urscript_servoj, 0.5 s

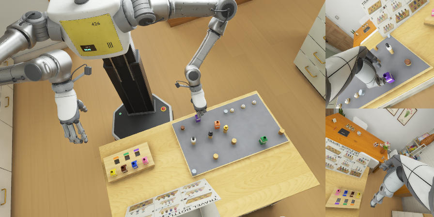R joints 99 42 -65 104 -109 94 -99, 562 11 548, 0 0 -100, 100 0 0, 104, tips 9 -10 133, 25 112 135, 7 113 135, -11 113 131. L joints -24 76 -41 125 -17 -46 98, 325 440 111, 0 -1 -100, -97 -24 0, 22, tips 14 -25 134, 16 -78 136, 7 -47 80, -11 -44 71. Torso joints 875. Base. Camera 951 365 1253, -51 -9 -86, 5 99 -13
servoj([1.7314, 0.7307, -1.1321, 1.8103, -1.9016, 1.6375, -1.7274]) # right
rq_move(0) # right
set_thumb([0.009, -0.010, 0.133]) # right
set_index([0.025, 0.112, 0.135]) # right
set_middle([0.007, 0.113, 0.135]) # right
set_ring([-0.011, 0.113, 0.131]) # right
servoj([-0.4262, 1.3311, -0.7087, 2.1755, -0.2896, -0.7954, 1.7131]) # left
rq_move(202) # left
set_thumb([0.014, -0.025, 0.134]) # left
set_index([0.016, -0.078, 0.136]) # left
set_middle([0.007, -0.047, 0.080]) # left
set_ring([-0.011, -0.044, 0.071]) # left
set_torso([0.875])
set_base([0.000, 0.000, 0.0000])

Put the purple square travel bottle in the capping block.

servoj([-0.4313, 1.3147, -0.7063, 2.1485, -0.3035, -0.7789, 1.7138]) # left
set_base([0.000, 0.000, -0.0001])
